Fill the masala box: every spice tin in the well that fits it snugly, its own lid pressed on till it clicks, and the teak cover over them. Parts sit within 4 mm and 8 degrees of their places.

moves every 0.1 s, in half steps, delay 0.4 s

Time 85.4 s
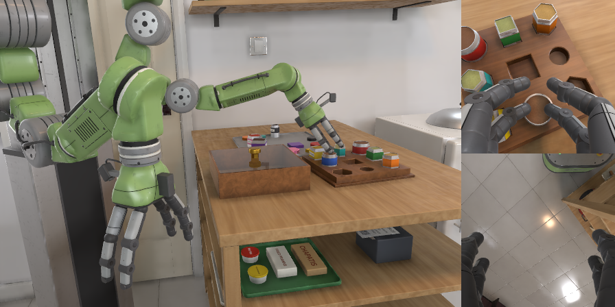C516 R461573376500600500548500588126t518426647i518574647m482574647r482426647e406536422 L569570518557582491484500401020t518518647i518482646m482482647r482517646e457528523

L477494593
L474498603500502500500
L475500606
L474500608
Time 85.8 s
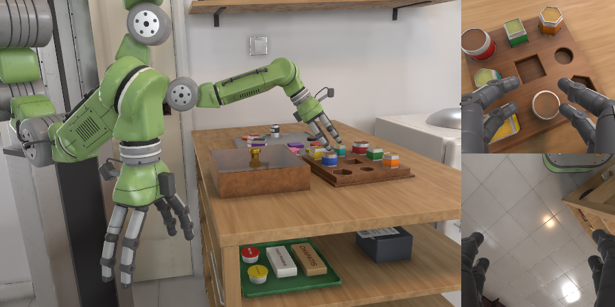C516 R461573376500600500548500588126t518426647i518574647m482574647r482426647e406536422 L568567522557582491484500401046t518531647i518469646m482466647r482535647e456527524

L472500607502502501500
L472498607
L473498605
L474498608500500500500
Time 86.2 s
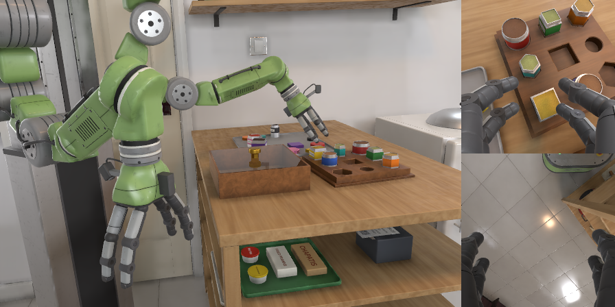C516 R461573376500600500548500588126t518426647i518574647m482574647r482426647e406536422 L563566543557582489482500402047t518532647i518468646m482468647r482532647e455527528

L472500607
L472498607500502500500
L473498605
L475498606
